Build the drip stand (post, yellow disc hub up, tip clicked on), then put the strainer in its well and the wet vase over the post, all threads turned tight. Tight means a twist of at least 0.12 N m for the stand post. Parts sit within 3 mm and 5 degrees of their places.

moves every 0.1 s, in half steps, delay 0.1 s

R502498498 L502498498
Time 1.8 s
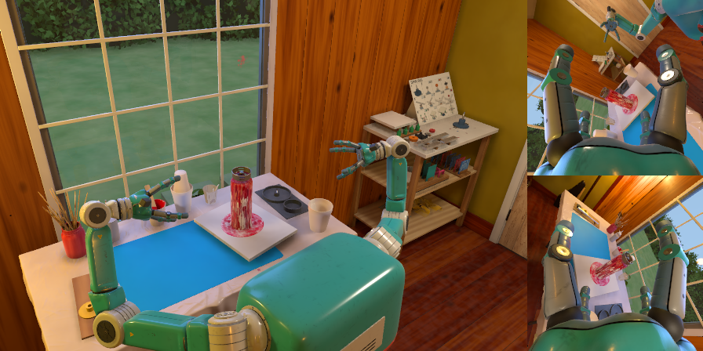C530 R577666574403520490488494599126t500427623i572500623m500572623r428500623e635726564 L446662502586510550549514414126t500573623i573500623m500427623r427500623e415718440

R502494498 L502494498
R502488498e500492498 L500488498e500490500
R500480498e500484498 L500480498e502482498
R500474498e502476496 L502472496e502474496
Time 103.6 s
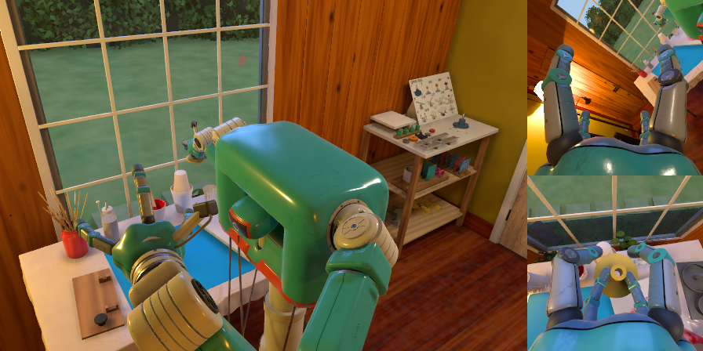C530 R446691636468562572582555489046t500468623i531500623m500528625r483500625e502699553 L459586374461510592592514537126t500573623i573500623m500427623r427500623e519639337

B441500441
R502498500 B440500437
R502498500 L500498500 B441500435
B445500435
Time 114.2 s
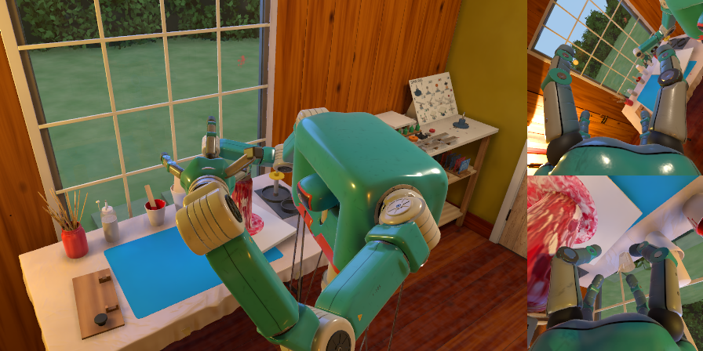C530 R459720616496596526437477574054t500466623i534500623m500533623r466500623e533683608 L478586416488510599599514510126t500573623i573500623m500427623r427500623e526639364

R483502395485432485500e468488501
R487502393485432485500e463470516
R493502394483432487500e459468516
R495504394482434489500e460472508
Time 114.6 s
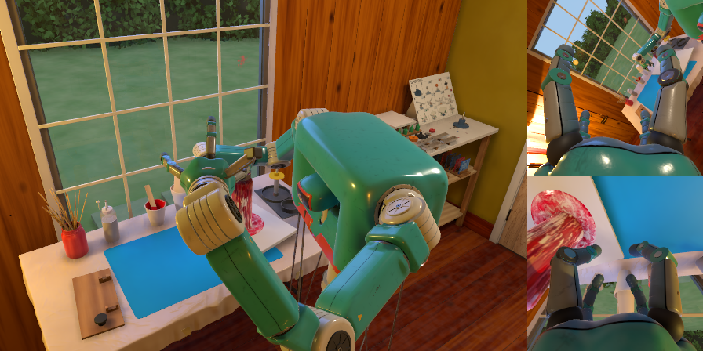C530 R455721592498599515406493533054t500466623i534500623m500533623r466500623e525680609 L478586416488510599599514510126t500573623i573500623m500427623r427500623e526639364

R495506394482434491500e458484492
R496504406484440495500
R497502424486452497500
R498500452492468498500
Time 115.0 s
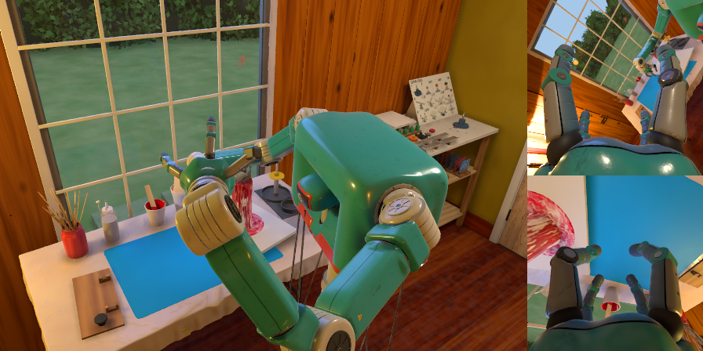C530 R454722569499600503401500486054t500466623i534500623m500533623r466500623e517677607 L478586416488510599599514510126t500573623i573500623m500427623r427500623e526639364

R499498482496486500500
hold
hold
R502498500
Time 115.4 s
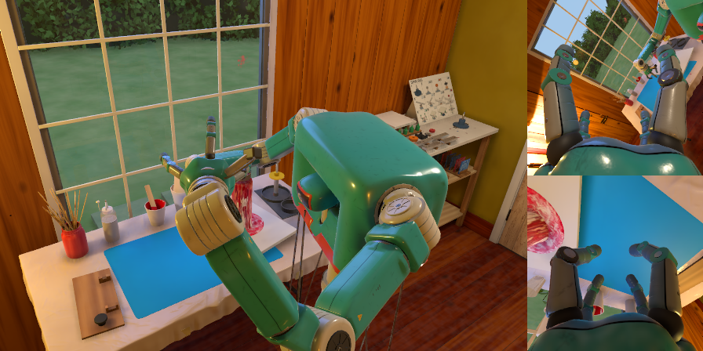C530 R454723565500600500403500476054t500466623i534500623m500533623r466500623e514677605 L478586416488510599599514510126t500573623i573500623m500427623r427500623e526639364

hold
B503500503
B512500513
B525501527
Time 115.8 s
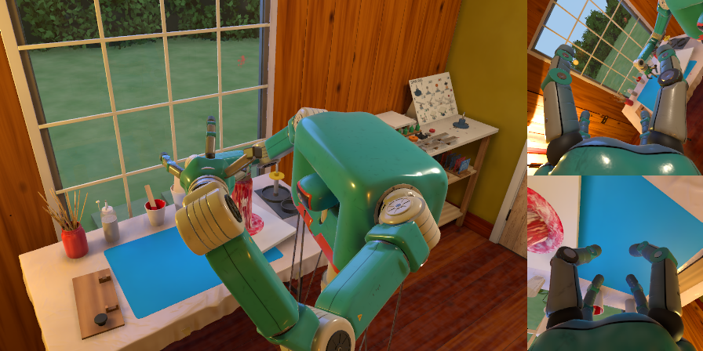C530 R453723564500600500403500476054t500466623i534500623m500533623r466500623e514677605 L478585415488510599598514511126t500573623i573500623m500427623r427500623e525639364

B537501541
R492498494 L492502492 B547502551
B555503562
B559505564
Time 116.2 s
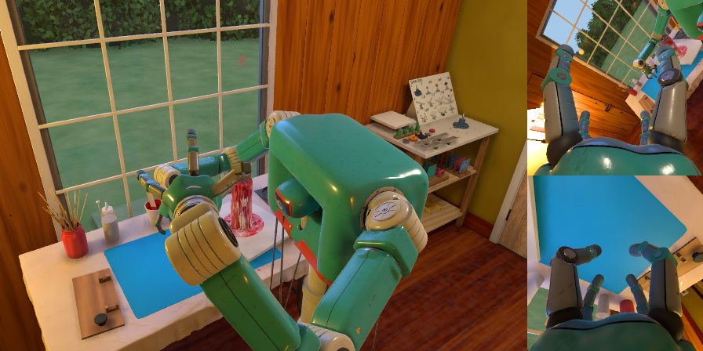C530 R426722543500600500407499464054t500466623i534500623m500533623r466500623e487677594 L471586399475510596596514523126t500573623i573500623m500427623r427500623e524639356

B561506560
B560507553
B556508544
R502498502 B548510529
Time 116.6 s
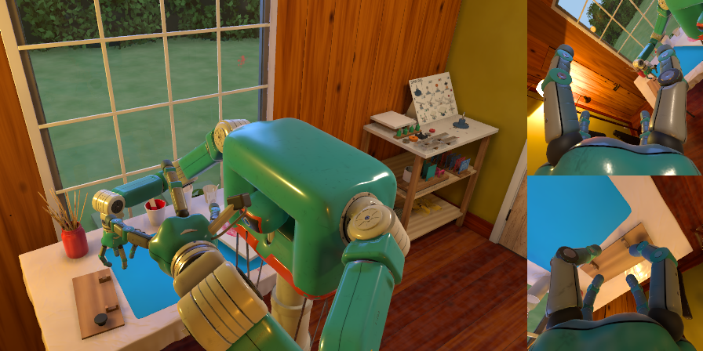C530 R391723503500600500417500444054t500466623i534500623m500533623r466500623e439677566 L467586372454510588589514544126t500573623i573500623m500427623r427500623e529639342

B537511514
R506496506 L504496506 B525512502
B512513489
hold
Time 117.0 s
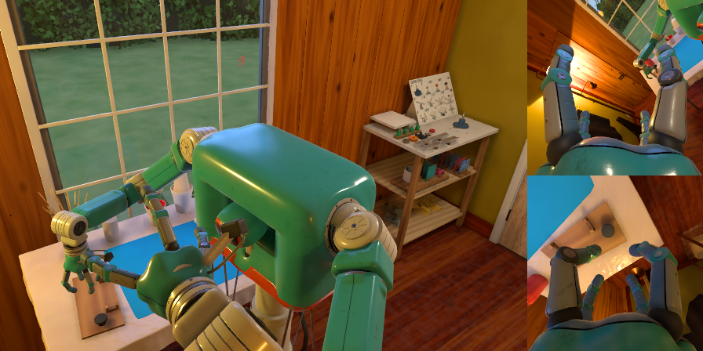C530 R377723482500600500423500436054t500466623i534500623m500533623r466500623e414677545 L464586358446510584584514552126t500573623i573500623m500427623r427500623e531639334

hold
hold
hold
hold
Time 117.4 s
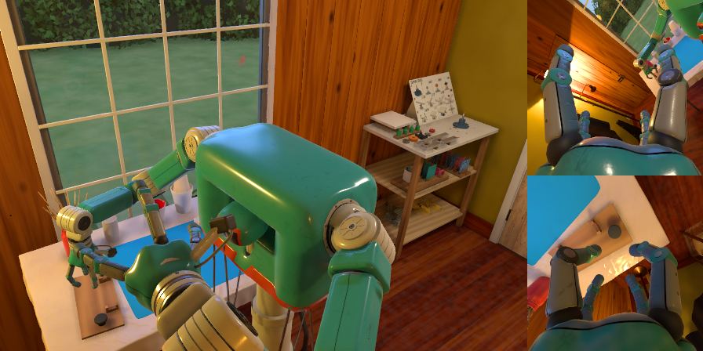C530 R378723487500600500421500439054t500466623i534500623m500533623r466500623e417677548 L461586360449510585586514550126t500573623i573500623m500427623r427500623e526639333

hold
hold
hold
L502498500
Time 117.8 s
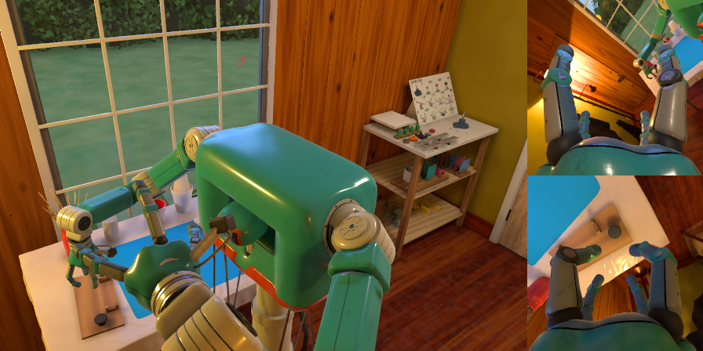C530 R378723487500600500421500439054t500466623i534500623m500533623r466500623e417677548 L461586361449510585586514550126t500573623i573500623m500427623r427500623e526639333

B500500500
R502516502
R502538504
R500560504
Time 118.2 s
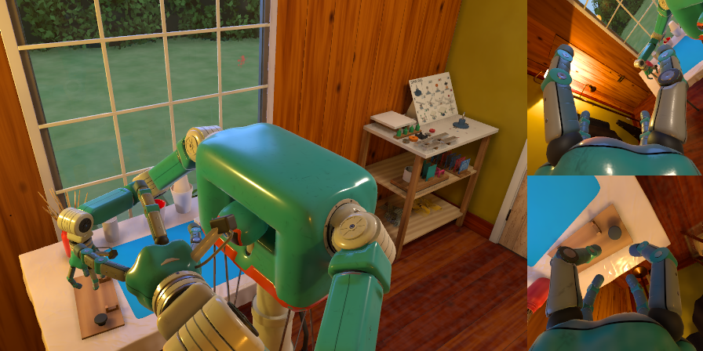C530 R379726487500600500421500439054t500466623i534500623m500533623r466500623e418678548 L462586361449510585586514550126t500573623i573500623m500427623r427500623e526639333

R498574502 L498498500
R500582504
R502582504
R502570504
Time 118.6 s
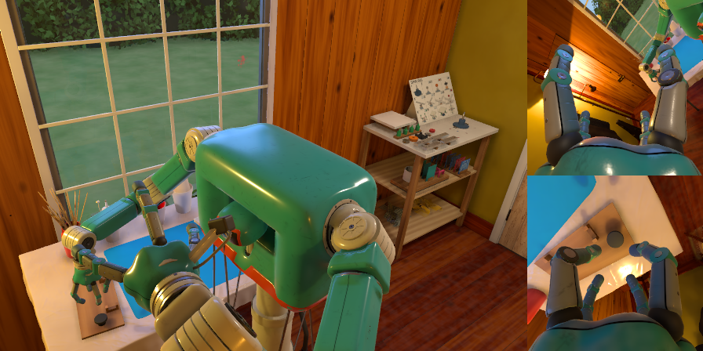C530 R378743488500600500421500439054t500466623i534500623m500533623r466500623e421682546 L461586360449510585586514550126t500573623i573500623m500427623r427500623e526639333

R500552502
R500528502
R500506502500502500500
hold
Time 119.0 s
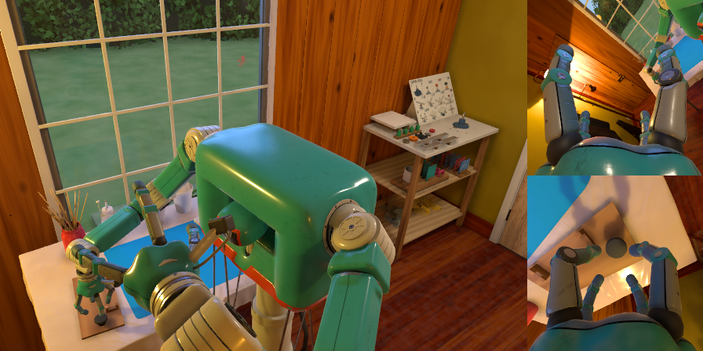C530 R378753488500600500421500439054t500466623i534500623m500533623r466500623e423685543 L461586360449510585586514550126t500573623i573500623m500427623r427500623e526639333

hold
hold
hold
R502530498
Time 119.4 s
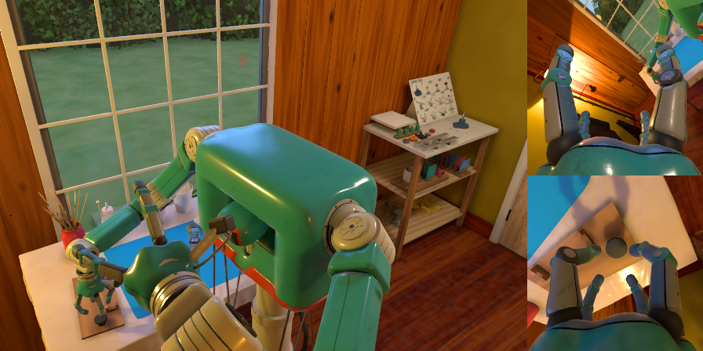C530 R378753488500600500421500439054t500466623i534500623m500533623r466500623e423685543 L461586360449510585586514550126t500573623i573500623m500427623r427500623e526639333

R504558496
R504558496
R502540500
R502522502
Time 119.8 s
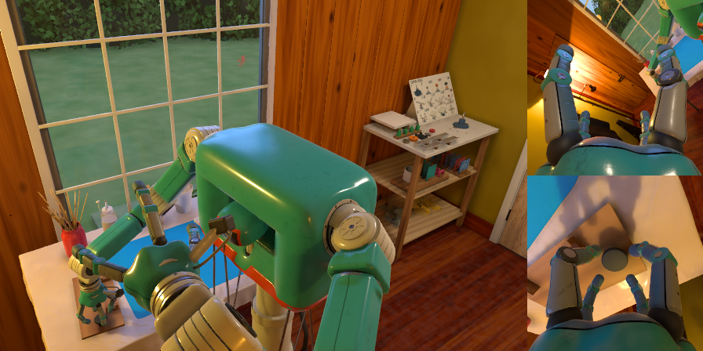C530 R378764487500600500421500439054t500466623i534500623m500533623r466500623e424687539 L461586360449510585586514550126t500573623i573500623m500427623r427500623e526639333

hold
hold
hold
Rt500505500i495500500m500495500r505500500
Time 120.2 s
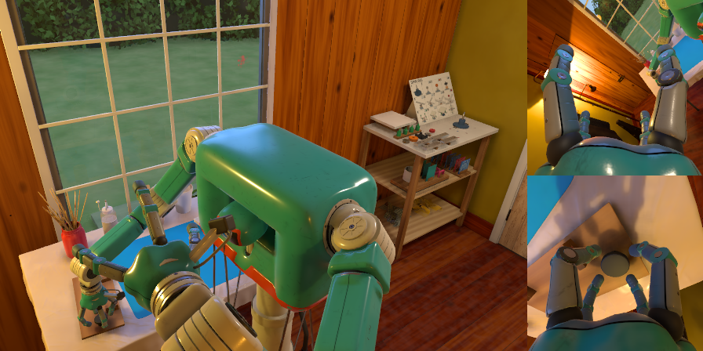C530 R378766488500600500421500439054t500466623i534500623m500533623r466500623e425688538 L461586360449510585586514550126t500573623i573500623m500427623r427500623e526639333

hold
Rt500505500i495500500m500495500r505500500
Rt500505500i495500500m500495500r505500500
Rt500505500i495500500m500495500r505500500
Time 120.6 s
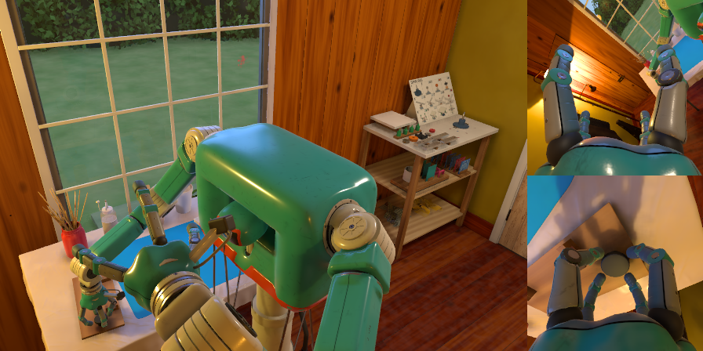C530 R378765488500600500421500439044t500471623i529500623m500529623r471500623e425688538 L461586360449510585586514550126t500573623i573500623m500427623r427500623e526639333

Rt500505500i495500500m500495500r505500500
Rt500505500i495500500m500495500r505500500
Rt500499500i499500500m500499500r505500500
Rt500499500r505500500
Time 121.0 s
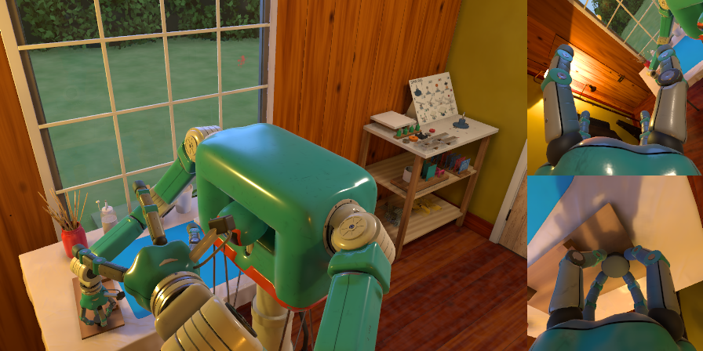C530 R378765488500600500421500439036t500476624i526500624m500525624r476500623e425688538 L461586360449510585586514550126t500573623i573500623m500427623r427500623e526639333

Rt500504498i494500498m500494498r504500498
Rt500509497i488500496m500489496r509500496
Rt500510497i487500495m500488495r510500495
Rr511500496
Rt500508497r510500496
Rm500489496
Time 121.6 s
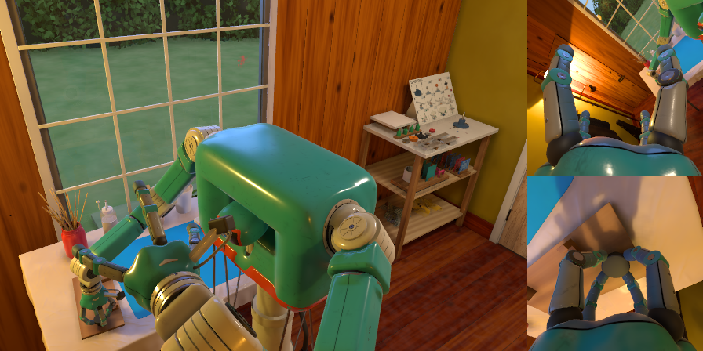C530 R378765488500600500421500439034t500477623i525500623m500524623r477500623e425688538 L461586360449510585586514550126t500573623i573500623m500427623r427500623e526639333

hold
hold
R500488500i487500495m500488496r511500496
R500476500
R502454502t500509497
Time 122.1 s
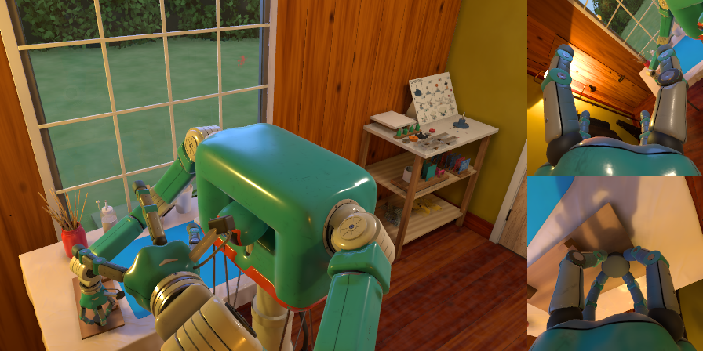C530 R378764487500600500421500439034t500477623i525500623m500524623r477500623e425688539 L461586360449510585586514550126t500573623i573500623m500427623r427500623e526639333

R502434502i486500495m500487495r512500495
R500416502t500509496
R500404502m499486494
R500398502t500510496i485500494m499485494r513500495
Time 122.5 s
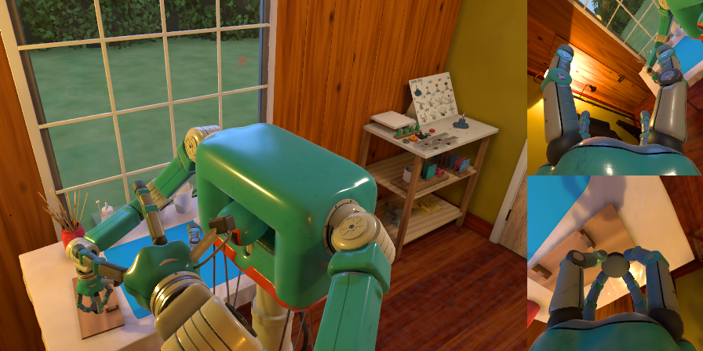C530 R378749488500600500421500439034t500477623i524500623m500524623r477500623e423685544 L461586360449510585586514550126t500573623i573500623m500427623r427500623e526639333

R500394502t500511496i484500493m499484494r514500494
R500392500m499485494
R500394500m499485494
R500396502502498500500m499485493r514501494e459448518
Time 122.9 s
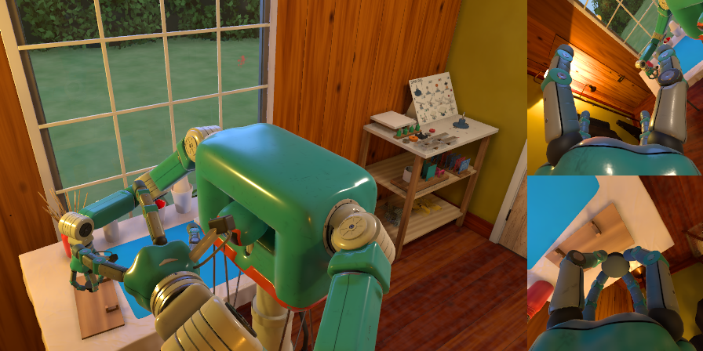C530 R378725487500600500420500439033t500477623i524500623m500524623r477500623e419679548 L461586361449510585586514550126t500573623i573500623m500427623r427500623e526639333

R500400502e447424524
R500414502e453422522
R502436502i484501493m499485494r514501494e465434516
R502466502e482462509
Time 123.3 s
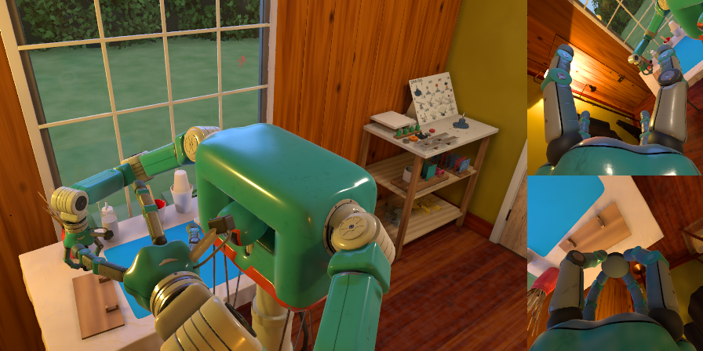C530 R378706488499600500421500439033t500477623i524500623m500524623r477500623e409665553 L461586360449510585586514550126t500573623i573500623m500427623r427500623e526639333

hold
hold
Rt500511495i484501493m499485494r514501494
R502496500i484501493m499485494r514501494
Ri484501493m499485494r514501494 B497500499
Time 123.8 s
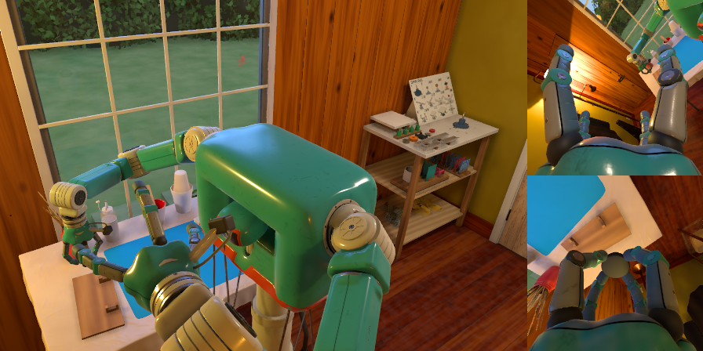C530 R378703488500600500421500439033t500477623i524500623m500524623r477500623e407660554 L461586360449510585586514550126t500573623i573500623m500427623r427500623e526639333

Ri484501493m498485494r514501494 B491500497
Ri484501493m498485494r514501494 B484500495
Ri484501493m498485494r514501494 B478500493
Ri484501494m498485494r514501495 B471500492
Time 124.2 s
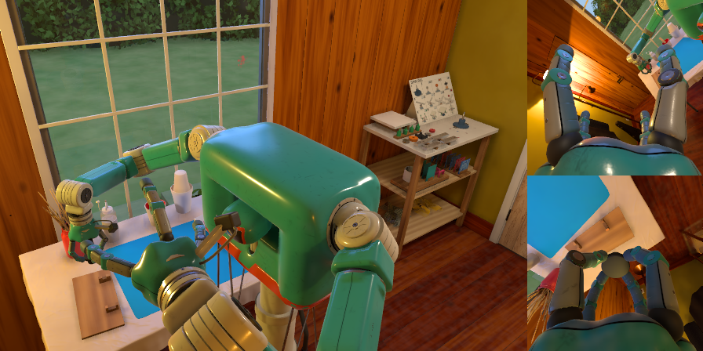C530 R382703492500600500420500440033t500477623i524500623m500524623r477500623e411660557 L464586364450510586586514549126t500573623i573500623m500427623r427500623e528639335

Ri484501494m498485494r514501495 B465499490
Ri484501493m498485494r514501494 B460499488
Ri484501493m498485494r514501494 B454499484
Ri484501493m498485494r514501494 B449499481
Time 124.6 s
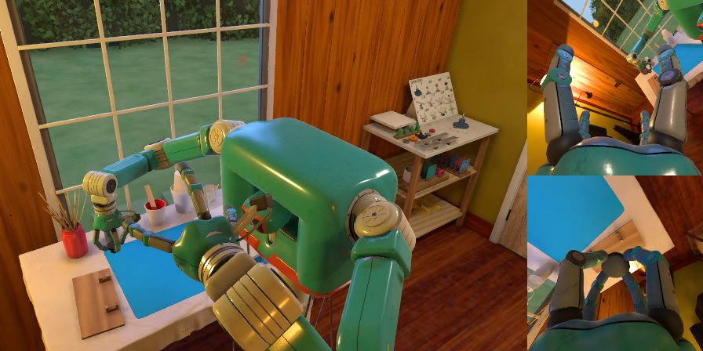C530 R396703505500600500419500442033t500477623i524500623m500524623r477500623e425660568 L475586375452510587587514546126t500573623i573500623m500427623r427500623e537639344

Ri484501493m498485494r514501494 B445499479
R502498502i484501493m498485494r514501494 B440499477
Ri484501493m498485494r514501494 B437499474
Ri484501493m498485494r514501494 L504496504 B434499472
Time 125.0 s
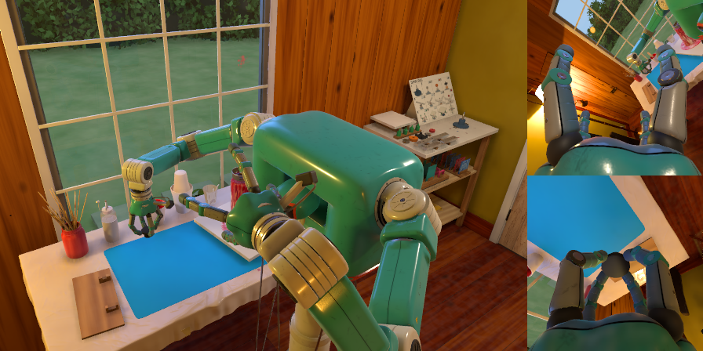C530 R419703524500600500417500445033t500477623i524500623m500524623r477500623e449660586 L492586391456510589589514543126t500573623i573500623m500427623r427500623e553639357

R502496502i484501493m498485494r514501494 B432500469
Ri484501493m498485494r514501494 B430500466
Ri484501493m498485494r514501494 B429500465
Ri484501493m498485494r514501494 B429501463
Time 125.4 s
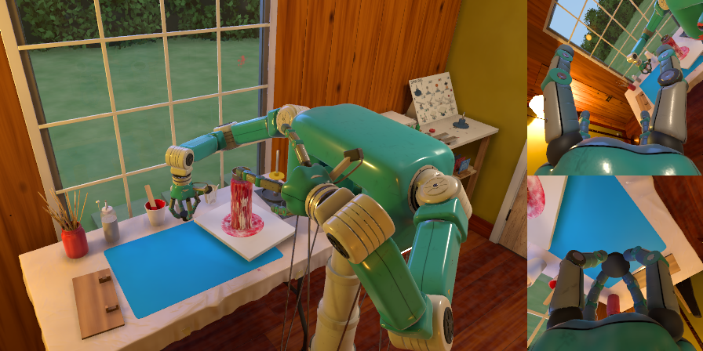C530 R446703547500600500414500449033t500477623i524500623m500524623r477500623e479660607 L513586411460510591591514539126t500573623i573500623m500427623r427500623e572639373

Ri484501494m498485494r514502494 B429501462
Ri484502494m498485494r514502494 B430501464
Ri484502494m498485494r514502494 B431501464
R502498500i484502493m498484494r514502494 B433501465
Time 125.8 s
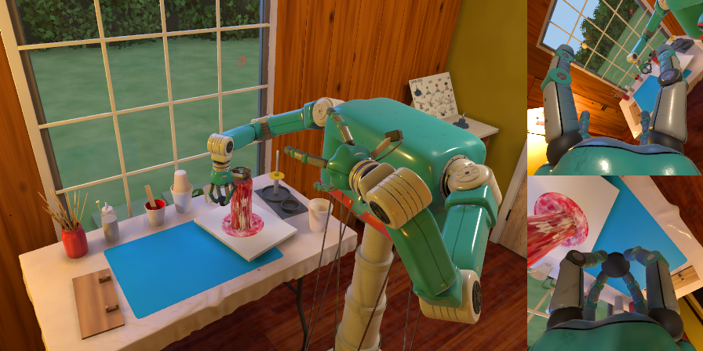C530 R477703570500600500411500455033t500477623i524500623m500524623r477500623e513660627 L534586430466510593594514533126t500573623i573500623m500427623r427500623e591639389

Ri484502493m498484494r514502494 B436501465
Ri484502493m497484493r514502494 B439501465
Ri484502493m497484493r514502494 B443501467
Ri485502493m497484493r514502494 B448501469
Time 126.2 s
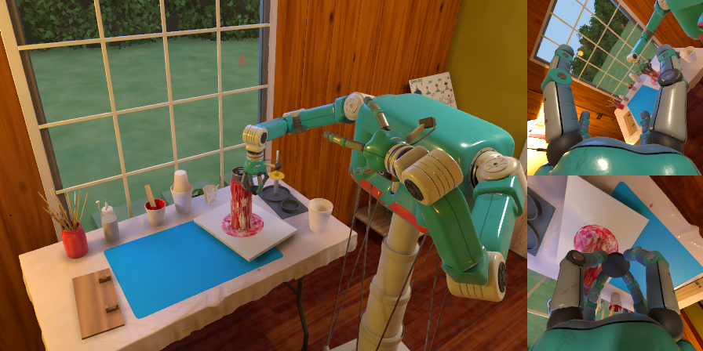C530 R505703589500600500409500460033t500477623i524500623m500524623r477500623e546660644 L555586446471510595595514527126t500573623i573500623m500427623r427500623e609639402

Ri485502493m497484493r514502494 B452501470
Ri485502494m497484494r514502494 B457501471
Ri485502494m497484493r514502494 B463500474
Ri485502494m497484493r514502494 B469500476
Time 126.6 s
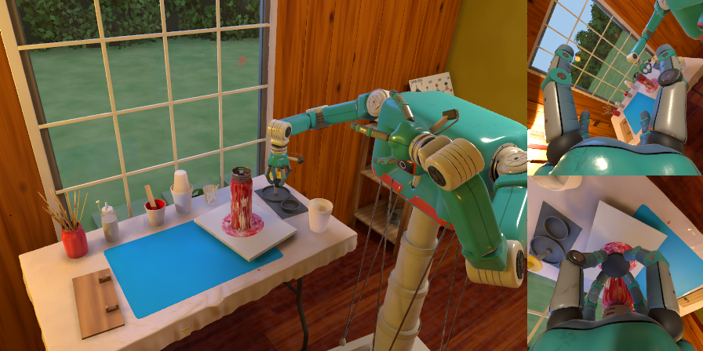C530 R527703602500600500407500464033t500477623i524500623m500524623r477500623e570660656 L570586457475510596596514523126t500573623i573500623m500427623r427500623e623639411

Ri485502494m497484493r514502494 B475500476
Ri485502494m497484493r514502494 B482500478
Ri485502494m497484493r514502494 B489499482
R498498498i485502494m497484493r514502494 L500498498
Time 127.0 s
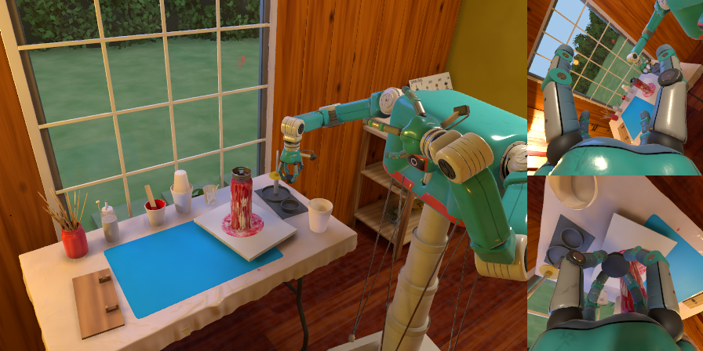C530 R538703609500600500406500466033t500477623i524500623m500524623r477500623e585660662 L577585462478510597597514521126t500573623i573500623m500427623r427500623e630639416

Ri485502494m497484493r514502494
Ri485502494m497484493r514502494
Ri485502494m497484493r514502494
Ri485502494m497484493r514502494
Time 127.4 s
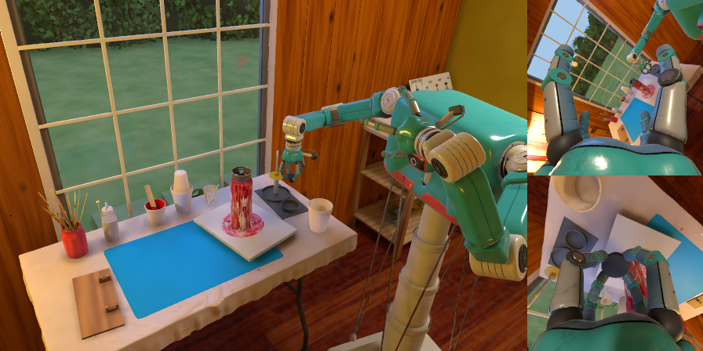C530 R539703611500600500405500468033t500477623i524500623m500524623r477500623e588660664 L576586463480510597597514519126t500573623i573500623m500427623r427500623e629639416

Ri485502494m497484493r514502494
Ri485502494m497484493r514502494
Ri485502494m497484493r514502494
Ri485502494m497484493r514502493
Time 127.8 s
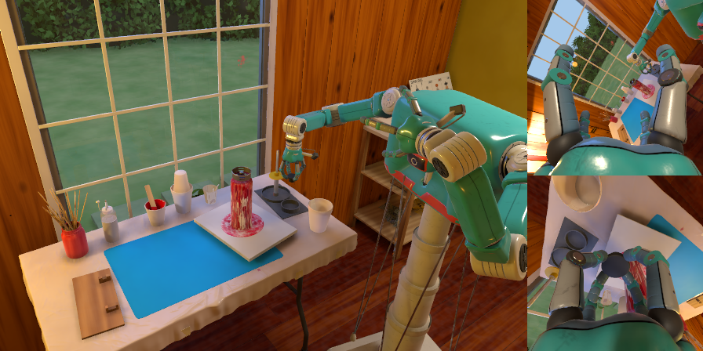C530 R539703611500600500405500468033t500477623i524500623m500524623r477500623e588660664 L576586463480510597597514519126t500573623i573500623m500427623r427500623e629639416

Ri485502494m497484493r514502493
R500496504i485502494m497484493r514502494 B500500500
R491496524500496500500i485502494m497485493r514502494
R480494549500492500500i485502494m497485493r514502494
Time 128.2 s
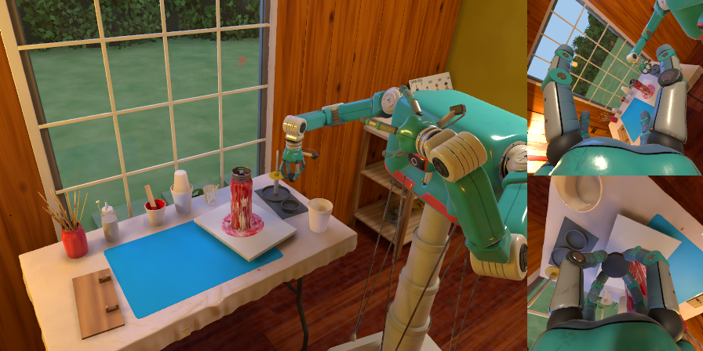C530 R539703612500600500405500468033t500477623i524500623m500524623r478500622e588660664 L576586463480510597597514519126t500573623i573500623m500427623r427500623e629639416

R471492577500490500500i485502494m497485494r514502494
R466492595500486500500i485502494m497485494r514502494
R467490603500484500500i485502494m497484494r514502494
R473490605500486500500i485502494m497484493r514502494
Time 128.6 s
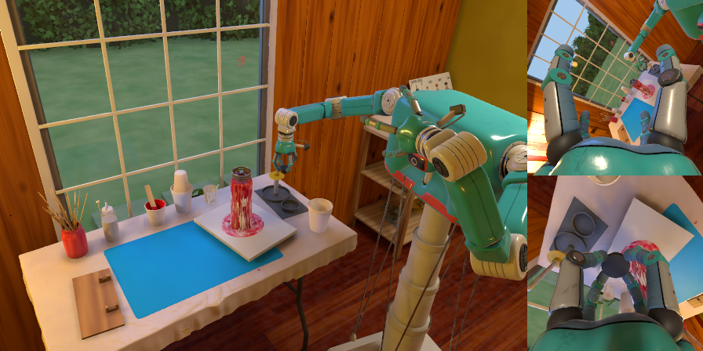C530 R532702629500600500409500459033t500477623i524500623m500524623r478500622e591654670 L576586464480510597597514519126t500573623i573500623m500427623r427500623e629639416

R481492607500486500500i485502494m497484493r514502494
R487492608500486500500i486502494m497484493r514502494
R493490608500486500500i486502494m497484493r514502494
R497490610500486500500i486502494m497484493r514502494
